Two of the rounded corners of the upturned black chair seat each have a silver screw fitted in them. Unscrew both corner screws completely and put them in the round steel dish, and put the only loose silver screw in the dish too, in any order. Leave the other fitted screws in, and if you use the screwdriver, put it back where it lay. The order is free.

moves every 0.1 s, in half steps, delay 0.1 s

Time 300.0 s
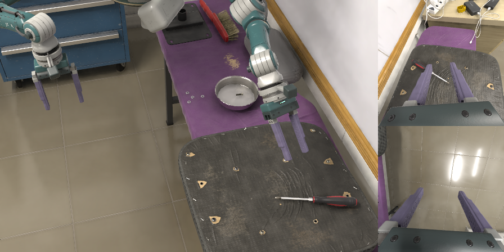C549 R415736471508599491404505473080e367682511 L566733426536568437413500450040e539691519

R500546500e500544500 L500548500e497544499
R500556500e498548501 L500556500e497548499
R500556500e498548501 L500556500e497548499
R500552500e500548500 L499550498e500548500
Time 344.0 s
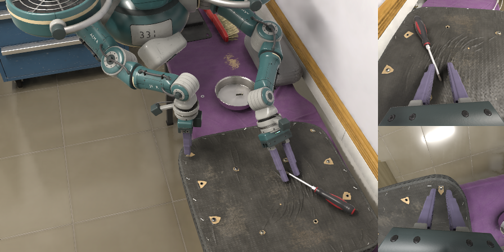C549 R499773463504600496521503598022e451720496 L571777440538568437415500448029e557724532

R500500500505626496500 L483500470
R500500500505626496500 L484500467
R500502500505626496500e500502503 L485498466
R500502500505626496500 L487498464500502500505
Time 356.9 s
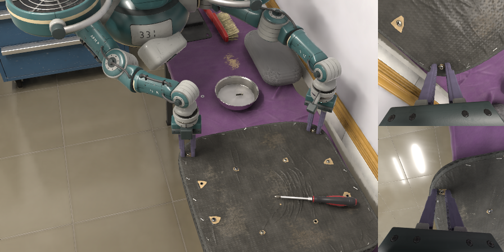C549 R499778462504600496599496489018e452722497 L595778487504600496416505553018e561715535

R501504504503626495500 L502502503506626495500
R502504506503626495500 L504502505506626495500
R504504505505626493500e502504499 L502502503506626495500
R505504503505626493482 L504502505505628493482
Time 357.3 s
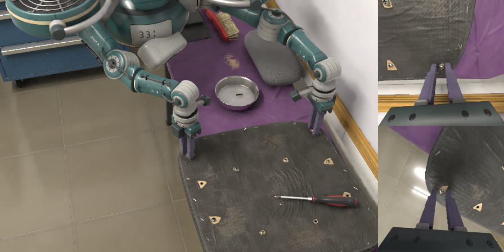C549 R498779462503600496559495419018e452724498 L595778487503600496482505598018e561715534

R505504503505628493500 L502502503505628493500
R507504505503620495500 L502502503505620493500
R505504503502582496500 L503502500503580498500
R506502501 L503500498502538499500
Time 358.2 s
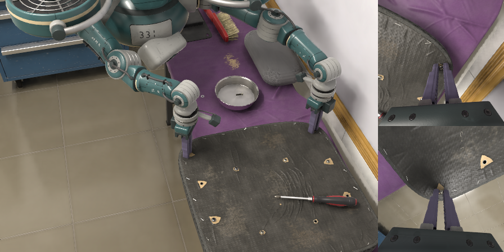C549 R499779463503600496465497406010e453724499 L595779487503600497573500569010e561715534

hold
R504504499499492498500 L503502498499490498500
R504504499497454500500 L503502498497452500500
R504504499497408502500 L503502498495408504500
R504504499495378504500 L503502498494380505500
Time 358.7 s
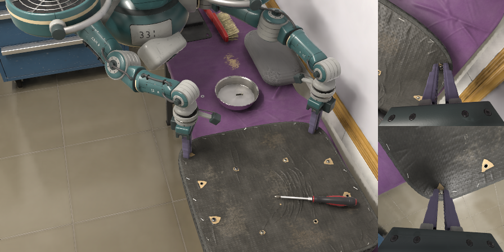C549 R499779463503600496481497402010e453724499 L595779487504600497560500580010e561715534

R503504500495370504500 L503502498494372505500
R503504500495372504500 L502502499493372503500
R503504500497370505500 L503502500494370505500
R502504503497370505500 L503502500494370505500
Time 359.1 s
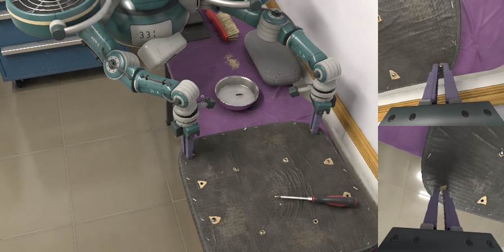C549 R499779462503600496559495419010e452724498 L595778487504600496483504598010e561715534

R502504503495370504500 L501502502494370505500
R502504503495370504500 L501502502495370504500
R501504504497372505500e495492494 L501502502494372505500
R500504503497372505500 L501502502494372505500
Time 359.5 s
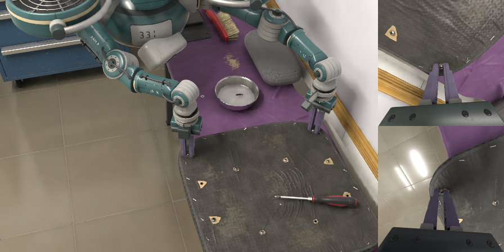C549 R499779462504600496599496489010e452723497 L596778487504600496415505553010e561715535

R500504503497370505500 L501502502494372505500
R500504503497370505500 L501502502495372504500
R500504503495372507500 L501502502497372505500
R497504502495372507500 L498502501494374505500
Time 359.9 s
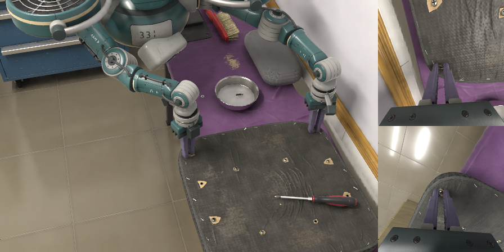C549 R499779463504600496575499566010e451722497 L596778487504600496404503472010e561715535

R498504501495370507500 L498502501494372505500
R498504501497370505500 L498502501494372505500
R498504501497370505500 L498502501495372507500
R497504500494372505500 L498502501495374507500
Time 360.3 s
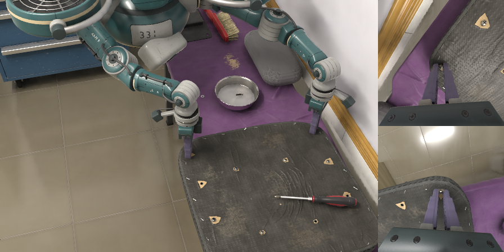C549 R499779463504600497501503600010e451721497 L596778487505600496456498410010e562715535

R497504500494370505500 L498502501495372507500
R497504500494372505500 L498502501494374505500
R497504500494370505500 L500502500494374505500
R497504500494370505500 L500502500494374505500
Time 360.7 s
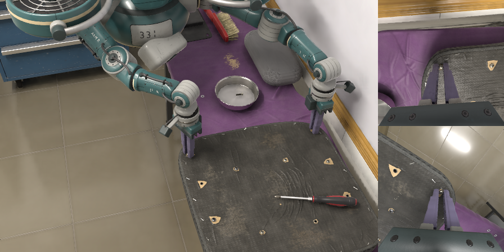C549 R499779463504600497427505569010e451720496 L596778487505600496536495407010e561715535

R499504498497370505500 L500502500495372507500
R499504498497372505500 L500502500497374505500
R499504498494370505514e496494495 L500502500495374504515
R499504498494370505508 L499502498495372504508
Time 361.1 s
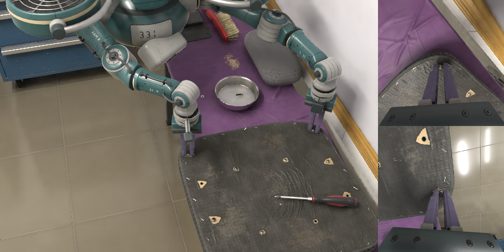C549 R499779463504600497400503492010e451719496 L596778487504600497593495465010e561715534

R499504498495386504500 L500502500494388505500
R500504497498464501500 L500502500497466502500
R497504493500550497500 L498502497502554499500
R497504493502608496500 L495502497505612496500
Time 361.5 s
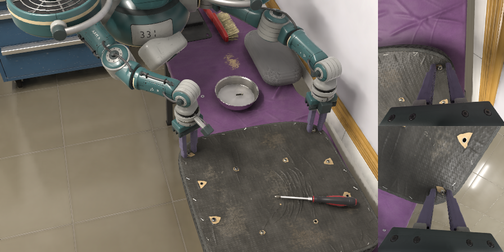C549 R499779463503600497416501446020e451719496 L596778487504600496599497512018e561716535

R497504500505624496500 L498502501506624495500
R499504506506628495500 L502502506505628493500
R499504506506626495500 L501502504505626493500
R499504506506626495500 L501502504505626493500
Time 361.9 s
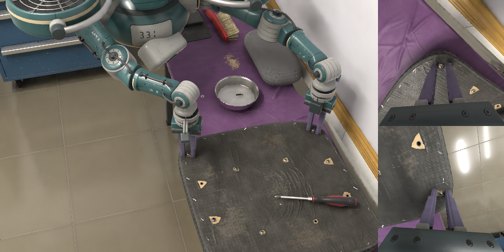C549 R499779462503600496401504512018e451719496 L595778487504600496584494446018e561716535

R502504506505626496500e498502501 L504502505506626495500
R503504507503626495500 L504502505506626495500e497492500
R504504505503628495500 L504502505505626493500
R504504505505626493500 L505502506505626493500
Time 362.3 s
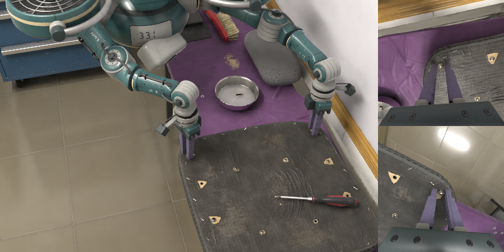C549 R498779462503600496451505587018e451720496 L595778487504600496505496400018e561715535

R505504506505626493500 L502502503505626493500
R507504505505626493500 L504502502505626493500
R505504503505628493500 L504502502505628493500
R506504501505628493500 L503502500505628493500
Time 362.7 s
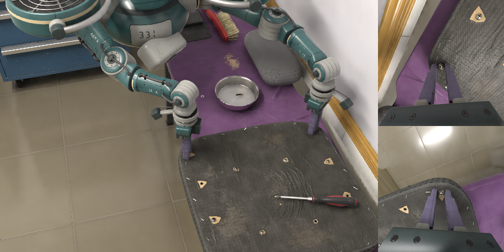C549 R498779463503600496521503598018e451721496 L595779487504600496438499421018e562714535

R506504501503628495500 L501502502506628495500
R503504500503628495500 L501502504506626495500
R500504503505628496500 L500502503506628495500
R498504504506626495500 L498502504506626495500
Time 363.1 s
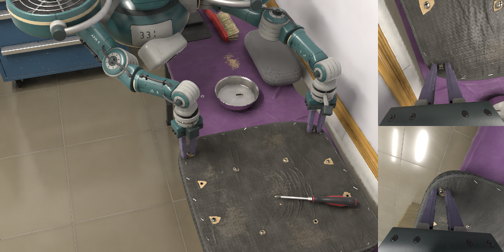C549 R499779462504600496592498540018e451722497 L596778487504600495400504504018e562715535

R499504506506628495500 L498502504506628495500
R499504506505626493500 L499502506506626495500
R499504506505628493500e496506498 L501502504506628495500
R501504504505628493500 L502502503506628495500
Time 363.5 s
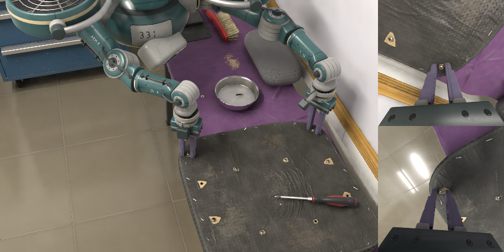C549 R499778462504600496592495460018e452723498 L595778487504600496435506576018e561714535

R502504506506628495500 L502502503505628493500
R504504505506628495500 L502502503505628493500
R504504505505626493482 L505502506505626493482
R504504505503628495500 L504502505506626495500
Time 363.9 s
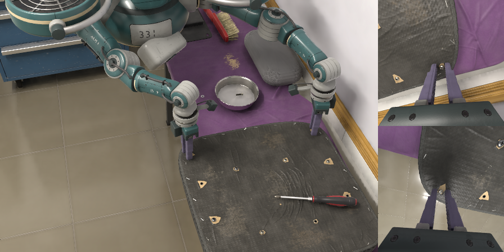C549 R498779462503600496541495409018e453723498 L595778487504600496503504600018e561714535

R504504505503618495500 L502502503506618495500
R505504503502580496500 L503502500503582498500
R507504502500536497500 L503502500500538497500
R508504501500510497500
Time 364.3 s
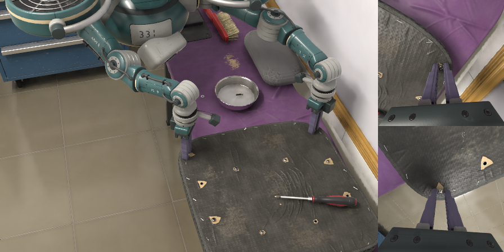C549 R498779463503600496470497405017e453724499 L595779487503600497569500572011e560714534

hold
hold
hold
hold
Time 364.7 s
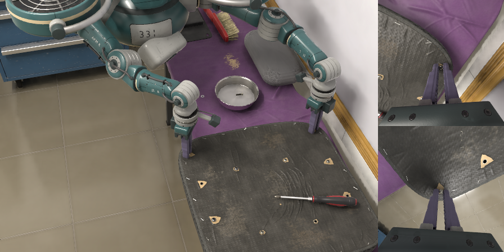C549 R498779463503600497465498406010e454723499 L595779487504600496572500569010e561714535

hold
R506504498499490498500 L502502499500492500500
R506504498497452500500 L502502499498454501500
R506504498496408501500 L502502499495410504500
R504504499494380502500 L502502499494380505500
R506504501494372502500e490502490 L502502499494374505500
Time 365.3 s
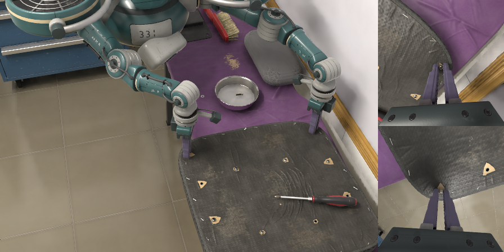C549 R498779463503600497490497400010e453723499 L595779487504600497552501586010e561714534

R504504502495370504500 L502502499494372505500
R504504502495368504500 L500502500494372505500
R502504503495370504500 L500502500494372505500
R502504503497372502500 L500502500494374505500
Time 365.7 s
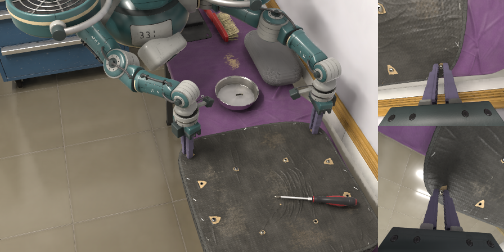C549 R499779462503600496559495419010e452723498 L595779487504600497482504598010e561715534

R501504504497370505500 L500502500494374505500
R501504504497370505500 L501502502494374505500
R501506504497370505500 L501502502494374505500
R498506504497372505500 L501502502494374505500
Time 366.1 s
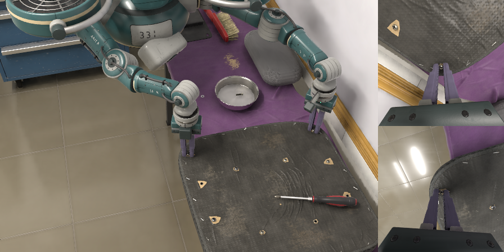C549 R499779462504600496599496490010e451722497 L596778487504600496415505552010e561715535

R498506504495370507500 L501502502495374504500
R498506504495370507500 L500504500495374504500
R497504502495372507500 L498504501495374504500
R497504502497372505500 L498504501494374505500
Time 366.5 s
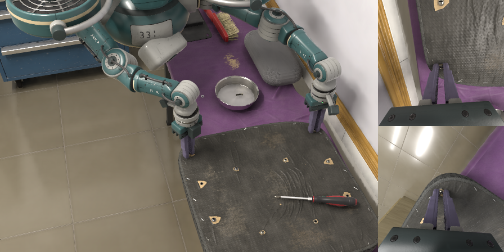C549 R499779462504600496567500574010e451722497 L596778487504600496407503463010e561715535

R497504502497372505500 L498504501494374505500
R497504502495372507500 L498502501494374505500
R496504501495370507500 L498502501494374505500
R497504500494370505500e495490494 L498502501494372505500
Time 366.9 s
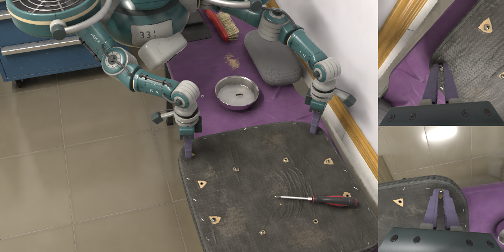C549 R500779463504600497492504600010e451721496 L596778487505600496464498407010e561715535

R497504500494370505500 L498502501494374505500
R497504500494370505500 L498502501494374505500
R496504498495370507500 L498504501494374505500
R498504497497372505500 L497504500495374507500
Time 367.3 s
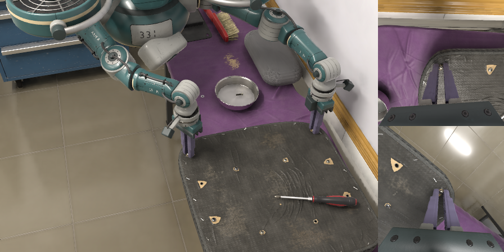C549 R499779463504600496420505560010e450719496 L596778487505600496545494411010e562715535

R498504497494372505500 L499504498495374507500
R499504498494372505514 L499504498495374507514
R499504498494370505508 L499504498494372505508
R500504497495384504500 L499504498495388504500
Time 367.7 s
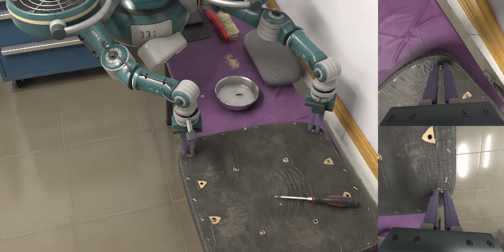C549 R499779463503600497402503482010e451719496 L596778487504600497596495473010e561715534

R500504497497462500500 L500504500498466501500
R498504494500550497500 L496504498502554499500
R493504491503610498500 L495502497505610496500
R496504501505624496500 L498504501505626496500
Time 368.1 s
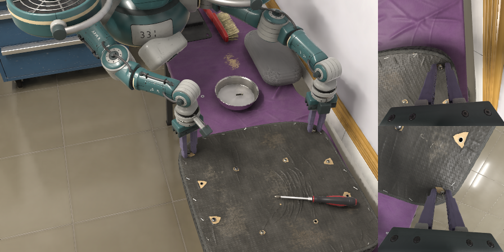C549 R500779463504600496412502453018e450719496 L596778487504600496600496503018e561715534

R498504507505626496500 L501504504506628495500
R501504507505626493500 L502504506505628493500
R502504506505626493500 L502504506505628493500
R502506506505626493500e498500497 L503504507505626493500
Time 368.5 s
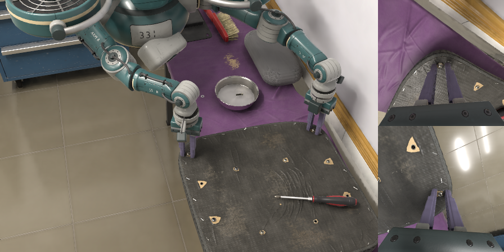C549 R499779462503600496406504533018e451720496 L595778486504600496569494428018e561715534

R503506507506626495500 L503504507505626493500
R502506506505628493500 L506504508505626493500
R506504508505628493500 L507504509507628492500
R509504508505628493500 L508504507507628492500
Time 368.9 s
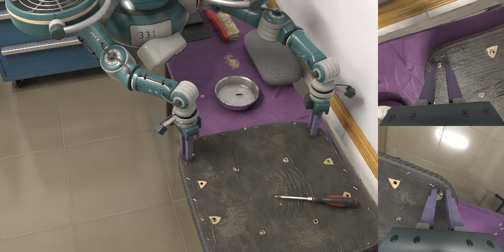C549 R498779462503600496460505592018e451720496 L595778486504600495494496400018e561715535

R508506507505626493500 L507502505505628493500
R508504504504626492500 L508502501505628493500
R507504502504628492500 L508502501503628495500
R508504501504626492500 L506502501503626495500
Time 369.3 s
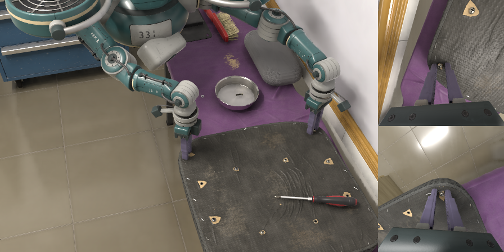C549 R498779463503600496542502591018e451721496 L595779487504600496422501438018e561715535

R504504502505628493500 L502502503505628493500
R501504502505626496500 L500502503505626493500
R498504504505628496500 L498504504506628495500
R498504507505626496500 L499504506506626495500
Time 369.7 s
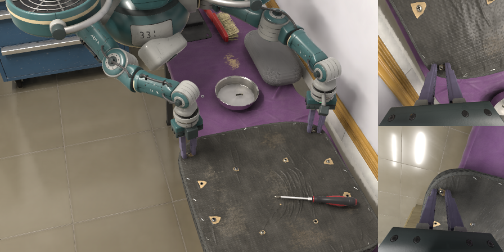C549 R499779462504600496595497530018e452722497 L596778486504600495401505516018e561715535

R499504506505626493500 L499504506506626495500
R499504506505628493500e498502497 L501504507505626493500
R502506506505628493500 L502504506505628493500
R502506506505626493500 L505504506505628493500
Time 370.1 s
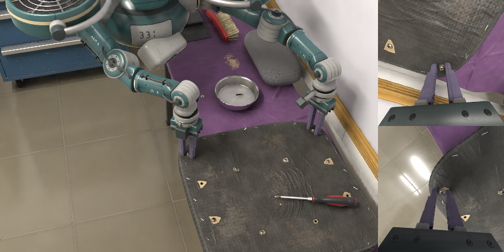C549 R499778462503600496587495450018e452723498 L595778486503600496445506584018e561715534

R505506506505626493500 L506504508507628492500
R508506507505626493482 L506504508507626492482
R508506507505626493500 L508504507507626492500
R509504508505620493500 L507502505505618493500
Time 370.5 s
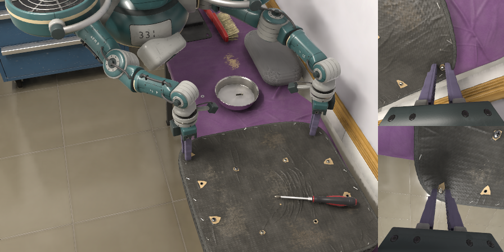C549 R498779462502600496521495402018e453723498 L595778487503600496526503597018e561715535

R508504504502582493500 L507502502502580496500
R509504498 L507502499500536497500
hold
L503502498
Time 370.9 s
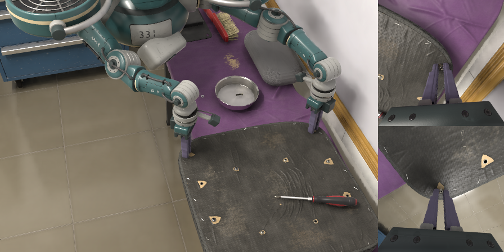C549 R498779463502600497467498406010e453724499 L595779487503600496572500569011e561715534

hold
hold
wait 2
R509504498499492498500 L503502498500492500500
R509504498497454500500 L503502498498454501500
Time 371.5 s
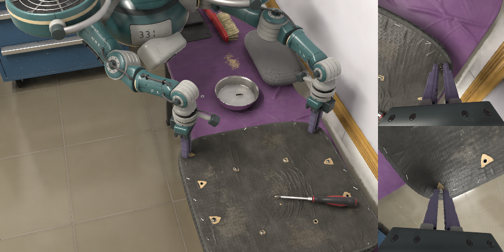C549 R498779463503600497465498406010e453724499 L595779487503600496573500568010e561715534

R509504498496408501500 L503502498497410502500
R509504498496380501500 L503502498494382502500
R507506499496370501500 L503502498493372503500
R507506502494370502500 L504502499493370503500
